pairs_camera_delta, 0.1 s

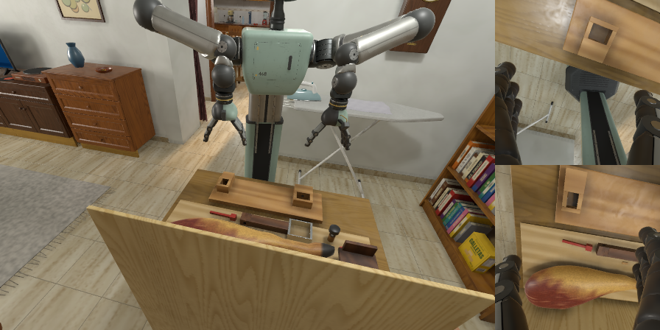R -85 -102 872, -3 81 59, 100 1 4, 126, tips 0 -75 145, 23 74 147, 0 74 147, -23 74 147. L 311 -85 883, -3 81 59, -100 -1 -4, 126, tips 0 76 145, 23 -74 147, 0 -74 147, -23 -74 147. Base. Camera 746, 4 -81 -59

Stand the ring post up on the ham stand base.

R: position x=+0 y=+0 z=+0 | L: position x=+0 y=+0 z=+0 | base forward=+3 left=+25 turn_left=-1.3
